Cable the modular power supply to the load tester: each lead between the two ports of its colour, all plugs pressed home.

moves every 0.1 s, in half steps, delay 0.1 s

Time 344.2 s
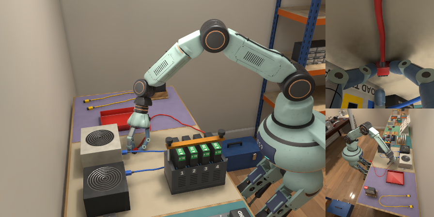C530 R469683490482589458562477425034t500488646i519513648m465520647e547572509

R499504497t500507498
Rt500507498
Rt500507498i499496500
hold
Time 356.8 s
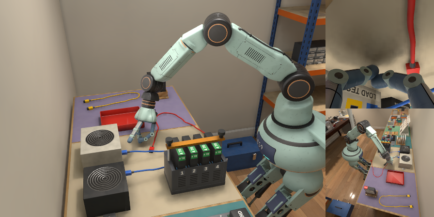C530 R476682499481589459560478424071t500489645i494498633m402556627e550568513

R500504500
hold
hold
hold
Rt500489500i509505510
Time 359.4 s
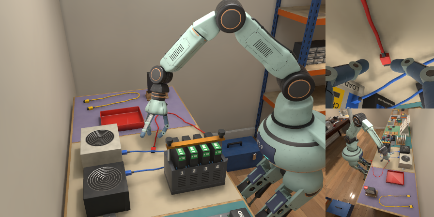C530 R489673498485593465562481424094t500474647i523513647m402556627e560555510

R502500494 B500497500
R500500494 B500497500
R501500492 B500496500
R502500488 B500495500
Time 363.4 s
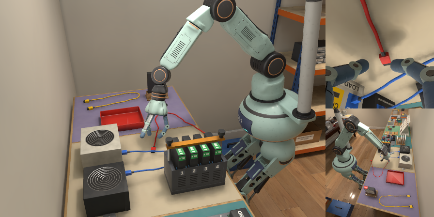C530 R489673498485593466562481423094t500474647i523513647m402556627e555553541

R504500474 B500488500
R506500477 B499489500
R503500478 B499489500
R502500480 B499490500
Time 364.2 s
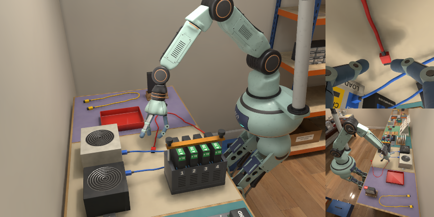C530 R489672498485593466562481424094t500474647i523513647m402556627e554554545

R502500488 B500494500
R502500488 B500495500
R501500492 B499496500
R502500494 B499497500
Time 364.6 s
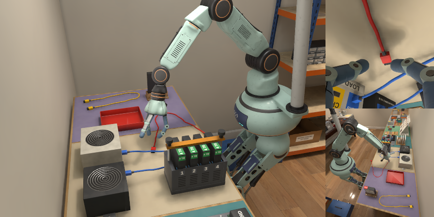C530 R489672498485593466562481423094t500474647i523513647m402556627e554554547

R501500496 B500498500
hold
R499502497
hold
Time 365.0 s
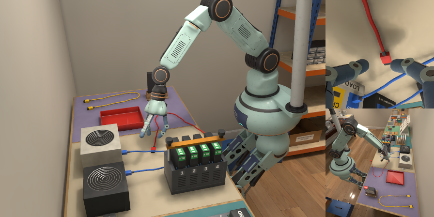C530 R489673497485593466562481424094t500474647i523513647m402556627e554554547

hold
hold
Rt500504500i497498500
hold
Rt500503500
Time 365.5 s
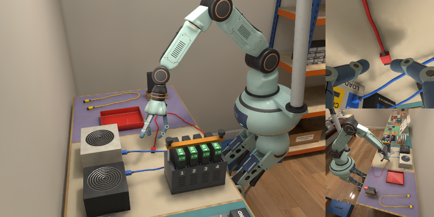C530 R489673497485593466562481424091t500476647i521512647m402556627e554554547

hold
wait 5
R501510485500484500500
R500522468500468500500
R499528466500462500500
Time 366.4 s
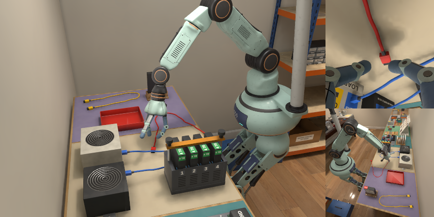C530 R489674495488593464568481429090t500477647i520511647m402556627e552557545

R500530473500464500500
R501534484500476500500
R501536492
R499522496
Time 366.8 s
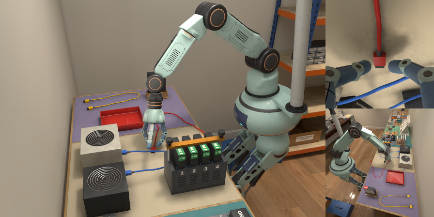C530 R489681490496593463581481445090t500477647i520511647m402556627e547564542

hold
R500500500
hold
hold
R499502502
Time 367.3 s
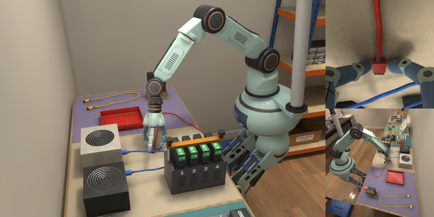C530 R489683490496593463581481445090t500477647i520511647m402556627e547565542

R499502504
R499502504
R499502502
hold
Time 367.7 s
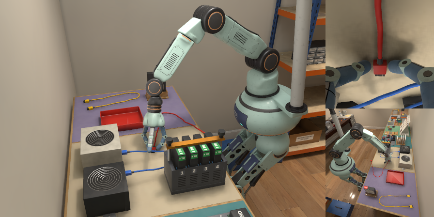C530 R489683490496593463581481445090t500477647i520511647m402556627e547565542

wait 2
Rt500509500i495497500
hold
Rt500508500
Rt500506499i496497499
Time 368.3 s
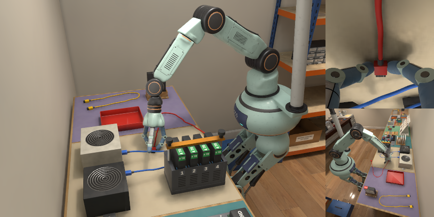C530 R489683490496593463581481445084t500483647i517511647m402556627e547565542

Rt500509498i494495498
Rt500511497i492493497
Rt500511496i490490496
Rt500511495i489487494
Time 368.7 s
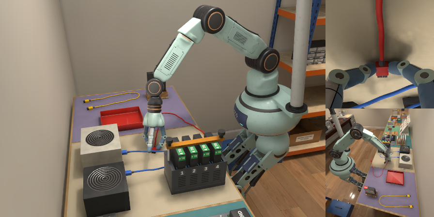C530 R489683490496593463581481445082t500487648i517512648m402556627e547565542

Rt500509494i487484492
hold
hold
hold
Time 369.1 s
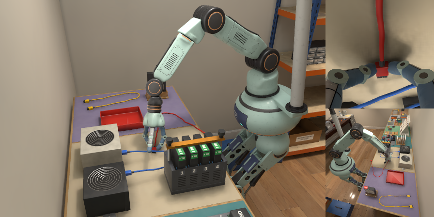C530 R489683490496593463581481445082t500487646i517512648m402556627e547565542

R500498500
R500496500
R500496500
hold
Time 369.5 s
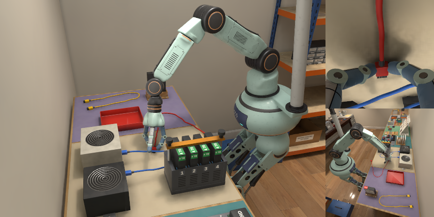C530 R489683490496593463581481445082t500487646i517512648m402556627e547564542

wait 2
Rt500503501i488490498
Rt500505501i488490497
Rt500507501
Rt500512497
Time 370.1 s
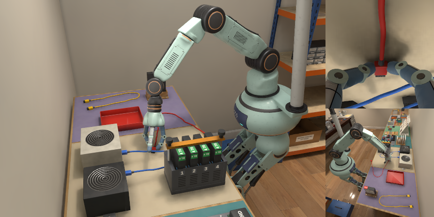C530 R489683490496593463581481445082t500484649i514511650m402556627e547564542

Rt500516493i490490496
Rt500518488
hold
hold
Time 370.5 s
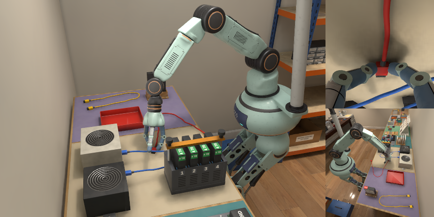C530 R489683490496593463581481445080t500491646i516516652m402556627e547564542

hold
Rt500492504
Rt500488506
Rt500485506
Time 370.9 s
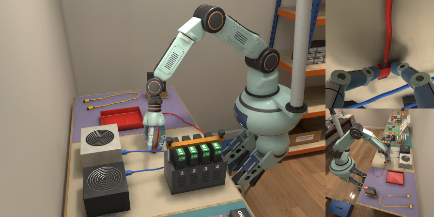C530 R489683490496593463581481445081t500488647i515515652m402556627e547564542

Rt500494502i491490496
Rt500505498i492493497
Rt500517493i493493497
hold
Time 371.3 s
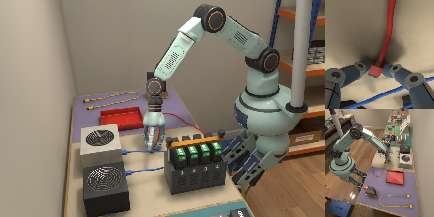C530 R489683490496593463581481445082t500477651i508508650m402556627e547564542

hold
Rt500513495i492489496
Rt500516493i491489496
Rt500522492
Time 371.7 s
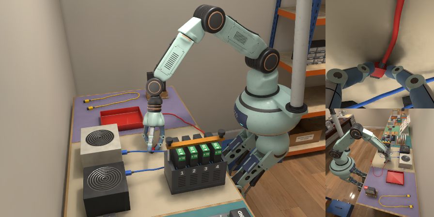C530 R489683490496593463581481445080t500484648i508514651m402556627e547564542

Rt500527490i489488495
Rt500526490
Rt500526488
Rt500519489
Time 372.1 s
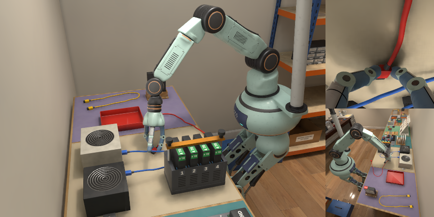C530 R489683490496593463581481445079t500498646i511524654m402556627e547564542

Rt500511490
hold
hold
hold
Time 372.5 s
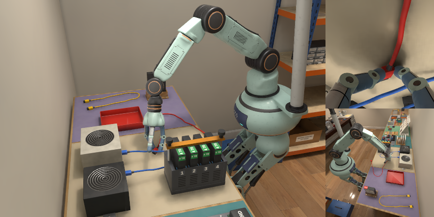C530 R489683490496593463581481445079t500500643i513526654m402556627e547564542

hold
R500498500
R500496500
hold
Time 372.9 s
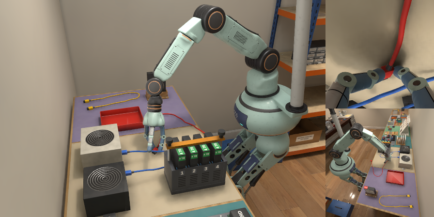C530 R489682490496593463581481445078t500500643i512525654m402556627e547564542

hold
hold
R500476500499502497500
R499452502497508495500
R498448508496520492500
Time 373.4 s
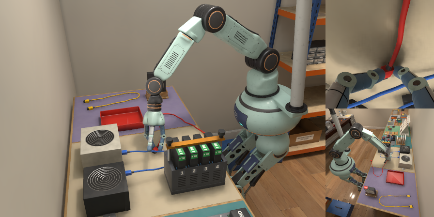C530 R489679490497593462580480444078t500500643i513525654m402556627e549561543

R494458513494530487500
R483472520493536483500
R474484527491538482500
R469494530489538484500
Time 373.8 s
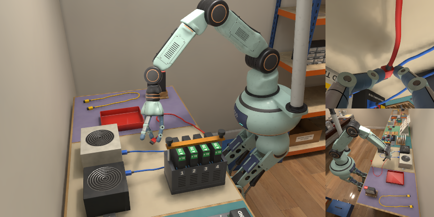C530 R487671494497591459563470428078t500500643i513525654m402556627e550559547

R469500530488538486500
R471502531487538487500
R471502531487538489500
R469504530484538491500
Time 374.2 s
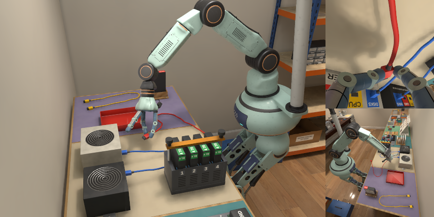C530 R480670500493587452536457417078t500500643i513525654m402556627e547560552

R468504527484540491500
R466506520484538492500
R465508512483536494500
R461512504487530496500
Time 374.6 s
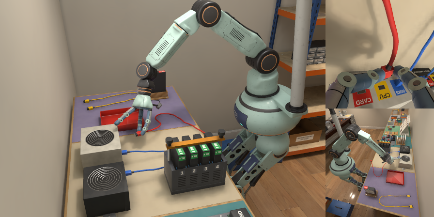C530 R472671505484582445508445417078t500500643i513525654m402556627e544562556

R457512496490520497500
R458512493496510499500
R466508493
R482504496
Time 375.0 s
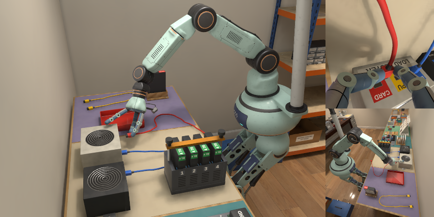C530 R463674504479579443496441420078t500500643i513525654m402556627e540568555

R494502498
hold
hold
hold
